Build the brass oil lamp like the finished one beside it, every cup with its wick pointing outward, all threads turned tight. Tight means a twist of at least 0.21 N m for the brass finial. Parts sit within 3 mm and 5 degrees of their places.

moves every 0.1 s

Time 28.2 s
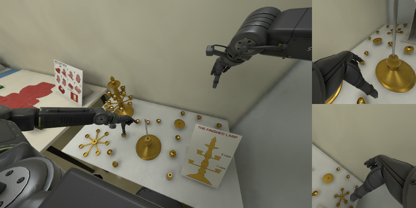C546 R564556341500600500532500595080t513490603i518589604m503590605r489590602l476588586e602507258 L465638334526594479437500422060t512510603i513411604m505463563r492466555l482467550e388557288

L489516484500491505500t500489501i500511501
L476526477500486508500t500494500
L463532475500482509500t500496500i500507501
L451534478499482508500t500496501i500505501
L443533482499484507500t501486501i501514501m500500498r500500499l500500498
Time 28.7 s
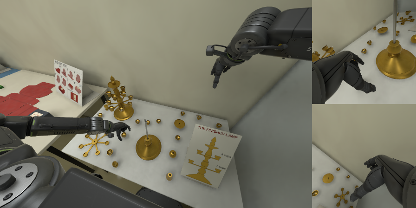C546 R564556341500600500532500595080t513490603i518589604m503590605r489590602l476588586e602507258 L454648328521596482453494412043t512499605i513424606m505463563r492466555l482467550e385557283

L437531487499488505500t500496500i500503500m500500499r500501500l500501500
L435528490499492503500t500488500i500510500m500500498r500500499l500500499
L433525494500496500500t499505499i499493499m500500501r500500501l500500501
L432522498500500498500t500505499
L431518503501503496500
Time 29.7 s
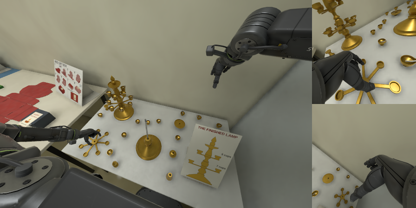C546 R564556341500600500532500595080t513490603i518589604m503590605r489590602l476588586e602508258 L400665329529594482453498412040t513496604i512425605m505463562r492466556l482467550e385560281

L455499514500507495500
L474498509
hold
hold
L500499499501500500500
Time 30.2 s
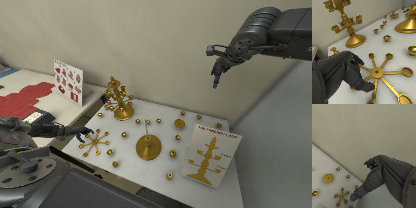C546 R564556341500600500532500595080t513490603i518589604m503590605r489590602l476588586e602508258 L389664333532593480448500415040t513496604i512425605m505463562r492466556l482467550e389568286

L500499499
hold
hold
L507505498
L513512496
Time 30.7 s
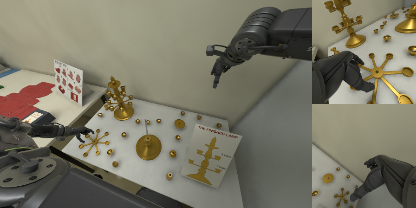C546 R564556341500600500532500595080t513490603i518589604m503590605r489590602l476588586e602508258 L389665333532593481448500415040t513496604i512425605m505463562r492466556l482467550e390568287

L517519494e504511500
L517523493
L514522493
L510518494
L506511496
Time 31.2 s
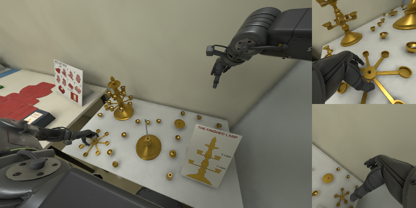C546 R564557341500600500532500595080t513490603i518589604m503590605r489590602l476588586e602508258 L395673331532593481448500415040t513496604i512425605m505463562r492466556l482467550e391573287

hold
hold
hold
hold
Lt500493500i500506500
hold
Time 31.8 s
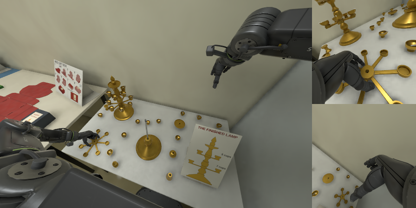C546 R564557341500600500532500595080t513490603i518589604m503590605r489590602l476588586e602508258 L395675331532593481448500415035t513493604i512428605m505463562r492466556l482467550e392574287

Li500506500
Lt500496500i500505500
Lt500496500i500505500
Lt500496500i500505500
Lt500496500i500505500
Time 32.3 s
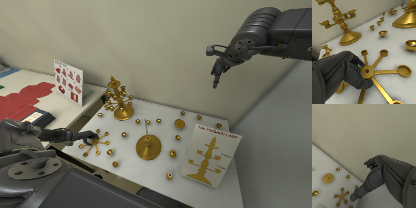C546 R564557341500600500532500595080t513490603i518589604m503590605r489590602l476588586e602508258 L395675331532593481448500415026t512488604i512435605m505463562r492466556l482467550e392574287

Lt501496500i501505500
Lt501496500i501505500
Lt500496500i500505500
Lt500496500i500505500
Lt500499500i500501500
Lt502486498i502514497m500500499r500500499l501500499
Lt503472492i504528490m500500497r500500497l501500498
Lt505462484i507538482
Lt503470489i505530488m500500497l501500498
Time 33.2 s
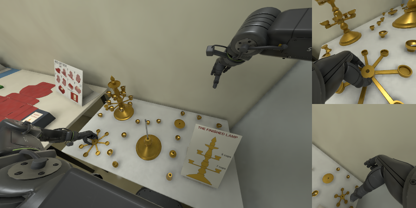C546 R564557341500600500532500595080t513490603i518589604m503590605r489590602l476588586e602508258 L395675331532593481448500415018t512482604i512440605m505463560r492466553l482467549e392574287

L501496499t503469489i506531488m500500497r500500498l500500498
L501491499t502477493i504524492r500500498
L504480501500502500500m500500497r500500498l500500498
L509467503500505499500t503473491i504528490r500500498
L517456506499511498500t504469489i502531487m500500498r500500498l500499498
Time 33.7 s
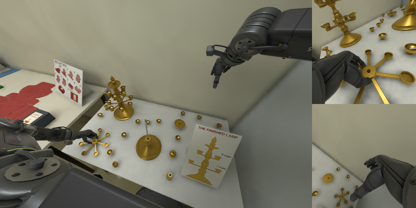C546 R564557341500600500532500595080t513490603i518589604m503590605r489590602l476588586e603508258 L397670331532593480446500416017t510482604i515441605m505463556r492466551l482467546e390570286

L523449508499517497500t506466486i503533484m500500498r500500498
L529446510498521496500t507463483i506536482r500499498l500499498
L534446510498524496500m500499498
L538445510497525497500
L541445510497526497500r500499499l500499499
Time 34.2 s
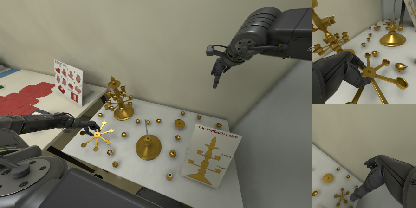C546 R564557341500600500532500595080t513490603i518589604m503590605r489590602l476588586e603508258 L408651335529591470425501433016t511480604i513441605m505463553r492466548l482466544e386559283

L544444510498526498500
L548443510498525498500
L551443510499524499500
L553443509499522499500
L555445507500521500500
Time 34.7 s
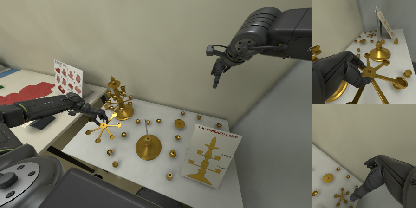C546 R564557341500600500532500595080t513490603i518589604m503590605r489590602l476588586e602508258 L427629338518590460407502462016t511480604i513441605m505462553r492465547l482465543e387556285

L556446506500519500500
L557447504501517500500
L559449503502516500500
L560451501502515501500t507464484r499499499e517493527
L561453500502514501500e520492530
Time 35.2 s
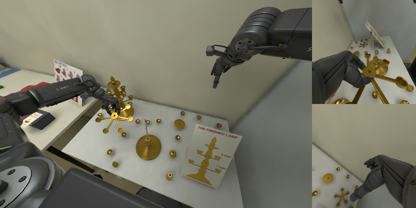C546 R564557341500600500532500595080t513490603i518589604m503590605r489590602l476588586e602507258 L449609340507590458401501486016t512480604i513441605m505462553r492465547l482465543e391555293

L563454497502512501500e523491531
L564457495503511500500e525491532
L565461491503510500500e527490530
L567466486503510500500e530490531
L563475481503509500500e529492528
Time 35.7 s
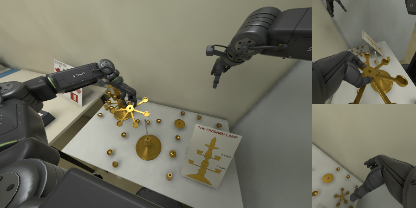C546 R564557341500600500532500595080t513490603i518589604m503590605r489590602l476588586e602507257 L474593339499592461400500502016t513481604i513442605m505462553r491464547l482465543e401551304

L555489477502508500500e526496523
L541498479502506499500e519498516
L524502485
hold
Lt512462483i505534482
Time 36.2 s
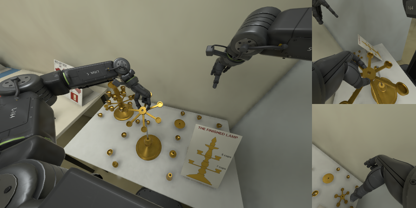C546 R564556341500600500532500595080t513490603i518589604m503590605r489590602l476588586e602507257 L489591332496593463401500511016t507482604i515443605m505462553r491464547l482465543e408549310

hold
hold
L504497502494502503500t514461483i505532483
L505496504489505506500e523495516
L507495506483507508500e535489523
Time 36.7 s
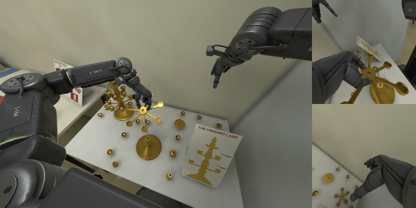C546 R564556341500600500532500595080t513490603i518589604m503590605r489590602l476588586e603507258 L490591333492591459401497514017t508482604i514444605m505462553r491464547l482465543e411549313

L508493507481507509500t514460482e541468522
L504495505480503508500t501477488i504520489e540457517
L500494503480498506500e537452511
L498498502484493503500t493507505i498491506m500501510r500502509l501502507e525468506
Lt494505504i499493504
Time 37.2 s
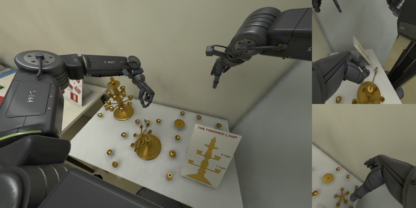C546 R563557341500600500532500595080t513490603i518589604m503590605r489590602l476588586e602507258 L491588334482575436402493519000t517465601i514457602m505463555r491465548l482466544e424535319

Lt496503503i499496503
L500500499t498498501i500502501
Lt499496500l500500501
Lt500496500i501505500
Lt501490497i502511496m500500499r500500499
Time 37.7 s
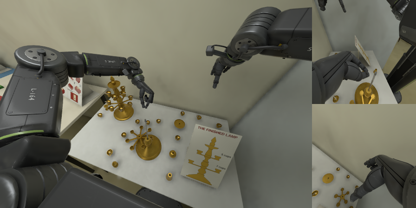C546 R563557341500600500532500595080t513490603i518589604m503590605r489590602l476588586e602507258 L491588334484573433401493516000t512465604i514454606m505463563r491466556l482467550e425534319

Lt502488495i503514494l500500499
Lt501501499i500500499
L500499499t500521501i498479501r501500500l500501500
Lt500532501i496470501m500500501r500500501l500500501
Li497472500
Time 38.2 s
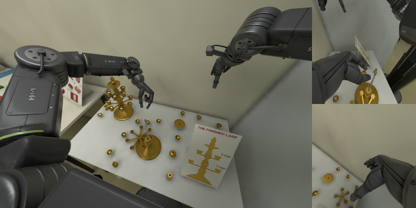C546 R563557341500600500532500595080t513490603i518589604m503590605r489590602l476588586e602507258 L491588334484573433401493516016t513480605i514440607m505464562r492466555l482467550e425534319

Lt500517499
hold
hold
hold
hold
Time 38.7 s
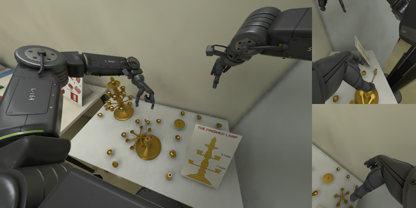C546 R563557341500600500532500595080t513490603i518589604m503590605r489590602l476588586e602507258 L491588334484573433401493516041t513497604i512425606m505464563r491466556l482467550e425534319

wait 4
L498514493501494500500
L496529488502487499500
L490544486503481499500e467523488
L485551489503478499500e461534484
L481555494504476499500e462536482
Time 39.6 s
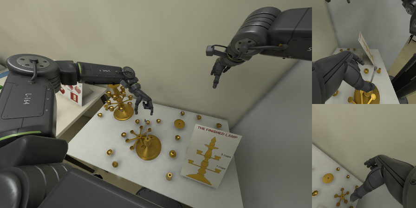C546 R563557341500600500532500595080t513490603i518589604m503590605r489590602l476588586e602507258 L489600331496574433400493499041t513497604i512425606m505463563r491466556l482467550e416539316

L480556498504475499500e465533480
L478557501504475500500e469532480
L477557503504475500500
L476558505504475500500
L475558507504475499500
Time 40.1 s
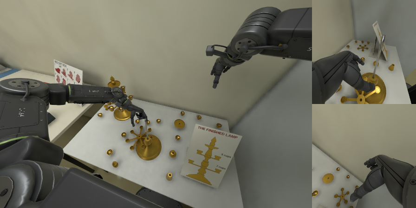C546 R563556341500600500532500595080t513490603i518589604m503590605r489590602l476588586e602507258 L481623332519577439407495465041t513497604i512425606m505463563r491466556l482467550e404552308

L473560509504475499500
L472561510504475499500
L472563512503475498500
L472562514503476498500
L475558515503478498500
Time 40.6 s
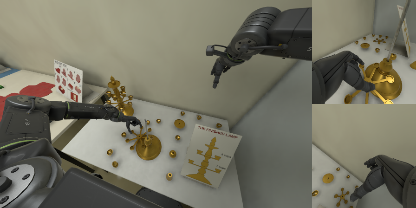C546 R564556341500600500532500595080t513490603i518589604m503590605r489590602l476588586e602507258 L471648337540578452424499435041t513497604i512425606m505463563r491466556l482467550e401564303

L479550514504481499500
L487534509503487499500
L494518504
L499506501501497500500
hold
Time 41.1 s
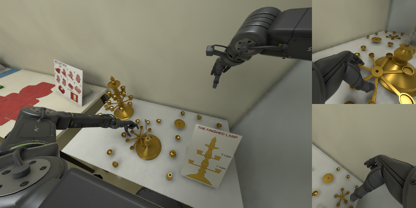C546 R564556341500600500532500595080t513490603i518589604m503590605r489590602l476588586e602507258 L466662341548579461436502423041t513497604i512425606m505463563r491466556l482467550e401574300

hold
hold
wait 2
L501498500
hold
hold
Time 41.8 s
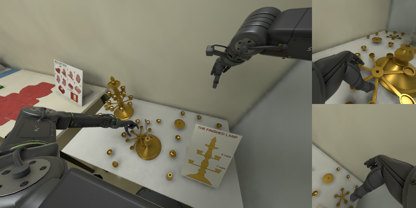C546 R564556341500600500532500595080t513490603i518589604m503590605r489590602l476588586e602507258 L466661342548579462436502423041t513497604i512425606m505463563r491466556l482467550e401573301

hold
L508503495
L515508491500500501500
L520514487
L521517486499500501500
L517517488
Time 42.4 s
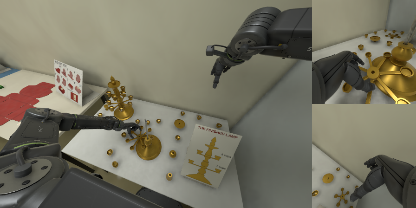C546 R564556341500600500532500595080t513490603i518589604m503590605r489590602l476588586e602507258 L471665339547579461436501423041t513497604i512425606m505463563r491466556l482467550e403576301

L513514490
L508509493
L504504496
hold
hold
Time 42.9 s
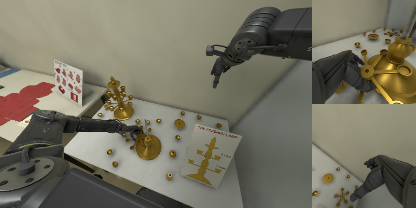C546 R564556341500600500532500595080t513490603i518589604m503590605r489590602l476588586e602507258 L474669337547579461436500423041t513497604i512425606m505463563r491466556l482467550e405579302

hold
Lt500494500i500504500
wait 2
Lt500496500i500503500
Lt500496500i500504500
hold
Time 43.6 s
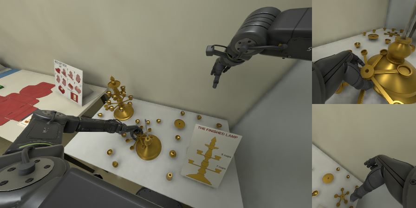C546 R564556341500600500532500595080t513490603i518589604m503590605r489590602l476588586e602507258 L474669337547579461436500423030t512490604i512431606m505463563r491466556l482467550e405579302

Lt501496500i500504500
Lt501496500i500505500
Lt501496500
Lt501496500i501505500
Lt501496500i501506500
Lt501496500
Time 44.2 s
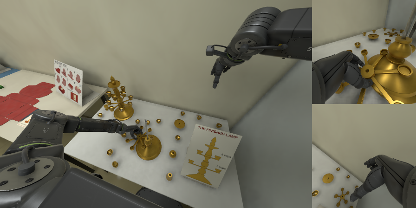C546 R564556341500600500532500595080t513490603i518589604m503590605r489590602l476588586e602507258 L474669337547579461436500423023t512486604i513437606m505463563r491466556l482467550e405579302

Lt501496500i500506500
Lt501499500i500507499
Lt500501500i500507499
Lt501493499i501509498
Lt502476494i503522493m500500498r500500498l501500498
Lt504464487i506533485m500500497
L500498499t503473492i505526491r500500497
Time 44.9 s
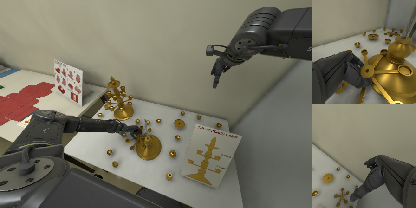C546 R564556341500600500532500595080t513490603i518589604m503590605r489590602l476588586e602507258 L474669336547579461436500423018t512483604i512441605m505464561r491466554l482467549e405579301

L500495500t502482496i503518495m500500497l501500498
L499492500501500501500t500480494i501523492r500500498
L497488500502501502500t498476493i499528489m500500497r500500498l500500498
L497485501504501504500t503472490i504531487r500500498l500500498
L496482502506500506500t505468488i507533485m500500497r500500498
